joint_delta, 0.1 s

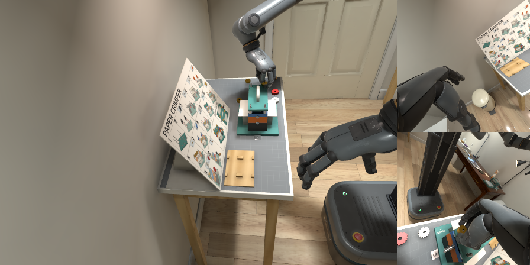R joints 70 50 -75 73 123 -82 -98, 567 -172 944, 0 -1 -100, -62 79 -1, 17, tips 17 29 123, 25 62 125, 6 63 124, -13 40 59. L joints -26 88 38 105 -91 67 -172, 479 426 1159, 0 0 -100, -100 -1 0, 96, tips 17 13 122, 29 -106 123, 6 -107 125, -18 -107 121. Torso joints 727. Base. Camera 642 778 1609, 17 -70 -69, -99 -10 -14

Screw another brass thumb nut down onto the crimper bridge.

R473593494609529678689485t501513497i500494498m500495498r500500499 L500501499500500500500500 B500500500
